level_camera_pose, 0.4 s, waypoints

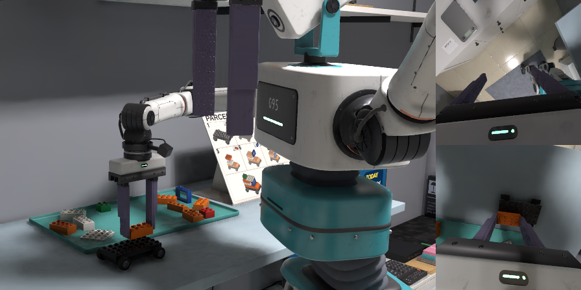R -176 442 1300, 0 100 0, -71 0 -71, 62. L 4 79 606, 0 100 0, -27 0 96, 128. Base. Camera 507, 0 18 98, 100 -2 0
R456610575500600500429500429062 L501520402500600500473500596128 B500500500

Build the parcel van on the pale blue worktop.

R456612575500600500429500430052
